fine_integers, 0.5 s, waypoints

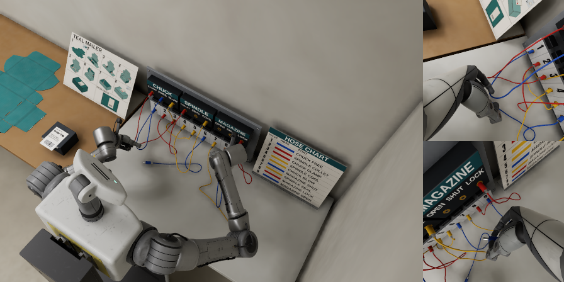R 626 -122 203, -2 81 -59, 41 -53 -74, 2, tips 18 37 122, 19 61 123, 7 49 67, -11 46 60. L 514 219 130, 48 -69 -55, -18 -69 70, 12, tips 16 -31 122, 18 -71 123, 7 -47 80, -11 -44 71. Base. Camera -201 -482 1715, 49 23 -84, 53 -84 8
62560,-12231,20316,-21615,-4713,-2072,168,1753,3717,12153,1896,6149,12307,717,4861,6738,-1066,4622,6015,51401,21927,13034,22285,352,6687,1188,1644,-3085,12209,1822,-7064,12335,697,-4722,7980,-1063,-4351,7110,0,0,0

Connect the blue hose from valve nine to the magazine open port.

65743,-6943,21642,-20528,1729,-4105,49,1753,5017,11653,2199,4868,11669,719,4816,6712,-1063,4581,6027,51408,21956,13003,22282,350,6684,1186,1608,-3056,12203,1753,-7071,12371,696,-4728,7996,-1066,-4393,7142,13,-6,0
